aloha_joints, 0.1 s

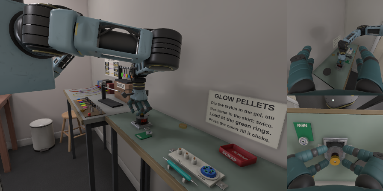R joints 81 47 -97 106 -100 79 164, 448 -174 57, 0 0 -100, 24 97 0, 30, tips 19 -23 109, 19 23 109, -19 23 109, -19 -22 109. L joints 26 37 -2 124 -76 67 -122, 443 93 381, 25 -96 -13, -97 -25 -4, 112, tips 19 66 131, 19 -66 131, -19 -66 131, -19 66 131. Torso joints 741. Base. Camera -57 -646 316, 73 64 -22, 66 -75 2
[0.450, 0.642, -0.037, 2.162, -1.333, 1.169, -2.128, 1.00, 0.019, 0.066, 0.131, 0.019, -0.066, 0.131, -0.019, -0.066, 0.131, -0.019, 0.066, 0.131, 1.413, 0.823, -1.694, 1.853, -1.748, 1.374, 2.871, 0.27, 0.019, -0.023, 0.109, 0.019, 0.023, 0.109, -0.019, 0.023, 0.109, -0.019, -0.022, 0.109, 0.741, 0.000, 0.000, 0.000]

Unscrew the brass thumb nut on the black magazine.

[0.449, 0.642, -0.037, 2.162, -1.333, 1.169, -2.128, 1.00, 0.019, 0.066, 0.131, 0.019, -0.066, 0.131, -0.019, -0.066, 0.131, -0.019, 0.066, 0.131, 1.409, 0.825, -1.690, 1.849, -1.741, 1.371, 2.890, 0.27, 0.019, -0.024, 0.109, 0.019, 0.023, 0.109, -0.019, 0.023, 0.109, -0.019, -0.022, 0.108, 0.741, 0.000, 0.000, 0.000]
